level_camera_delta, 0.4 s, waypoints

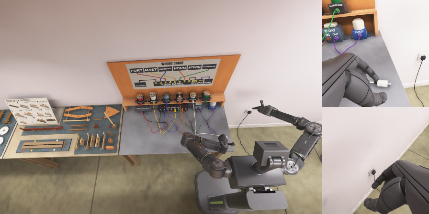R 749 1357 740, -48 77 42, 87 34 36, 12, tips 12 22 105, 13 57 105, 6 37 62, -8 33 55, -18 33 50. L 487 1474 502, 56 82 14, 24 0 -97, 15, tips 12 -20 104, 13 -58 105, 6 -37 62, -9 -34 55, -18 -33 50. Base. Camera 1538, -6 87 50, 100 6 0

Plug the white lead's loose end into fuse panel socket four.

R500500500500500500499t500500500i500500500m500500500r500500500l500500500 L495497514500534500500t500500500i500500500m500500500r500500499l500500500 B500500500
